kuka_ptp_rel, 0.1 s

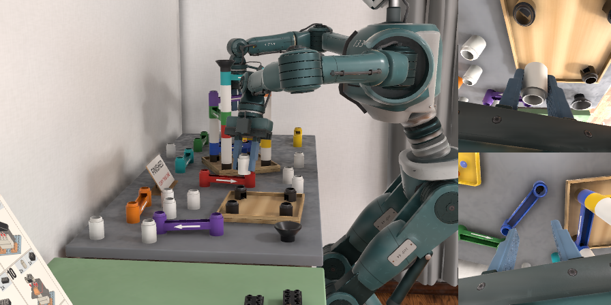R joints 106 61 -109 88 -82 85 -7, 490 -381 165, 0 1 -100, -53 85 0, 46. L joints 94 48 -104 119 -105 95 -37, 409 241 114, 10 32 -94, -95 31 0, 31. Torso joints 302. Base. Camera 263 1747 486, 12 -97 -22, -99 -12 -1

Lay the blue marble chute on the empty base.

R: PTP_REL {A1 -1.46, A2 -0.46, A3 -0.81, A4 -1.74, A5 0.10, A6 -2.53, A7 7.43}
L: PTP_REL {A1 -0.30, A2 1.61, A3 -0.37, A4 -2.09, A5 -0.08, A6 -0.11, A7 0.32}
L: GRIP(0.0)
